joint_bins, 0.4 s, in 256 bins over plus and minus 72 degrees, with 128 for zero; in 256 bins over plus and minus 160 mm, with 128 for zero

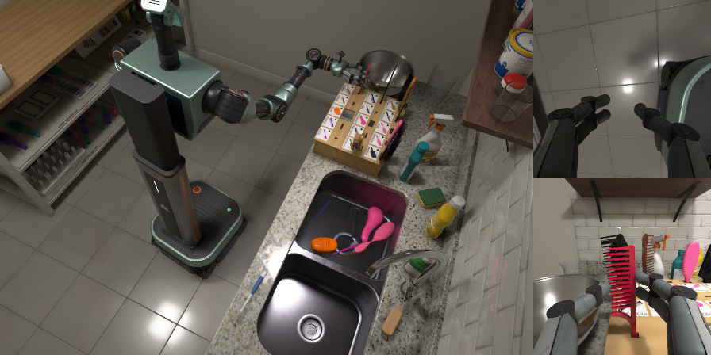R joints 45 5 61 -85 -80 161, 661 -511 1092, 13 -99 2, -99 -13 5, 31, tips 0 -24 145, 12 25 147, -12 25 147. L joints -13 8 34 0 -16 90, 132 352 385, 7 13 -99, -2 -99 -13, 32, tips 0 25 145, 12 -24 147, -12 -23 146. Torso joints 687. Base. Camera -652 -812 2193, 48 27 -84, 54 -84 4

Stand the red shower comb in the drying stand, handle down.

128 128 127 128 128 129 71 128 115 132 128 139 130 128 139 130 128 128 128 128 128 128 65 128 128 128 128 128 128 128 128 128 128 128 128 128
